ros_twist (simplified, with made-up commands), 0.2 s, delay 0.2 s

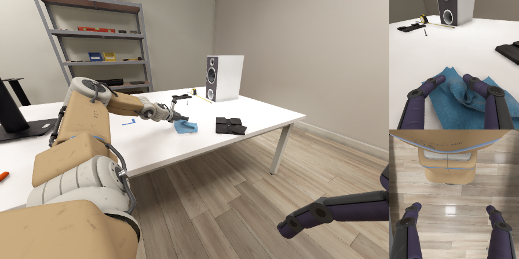R 316 43 187, -16 0 -99, 0 100 0, 126, tips 0 -74 146, 0 74 147. L 477 811 32, 73 51 -45, 58 -82 0, 34, tips 0 25 146, 0 -25 147. Camera 177 84 361, 41 79 -46, 89 -46 0

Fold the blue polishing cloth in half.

right_twist: {linear: {x: 0.000, y: 0.000, z: 0.000}, angular: {x: 0.00, y: 0.00, z: 0.00}}
right_gripper: {position: 0.126}
right_thumb: {thumb_x: 0.000, thumb_y: 0.000, thumb_z: 0.000}
right_index: {index_x: 0.000, index_y: 0.000, index_z: 0.000}
left_twist: {linear: {x: 0.001, y: 0.004, z: -0.019}, angular: {x: 0.00, y: 0.00, z: 0.00}}
left_gripper: {position: 0.033}
left_thumb: {thumb_x: 0.000, thumb_y: 0.000, thumb_z: 0.000}
left_index: {index_x: 0.000, index_y: 0.000, index_z: 0.000}
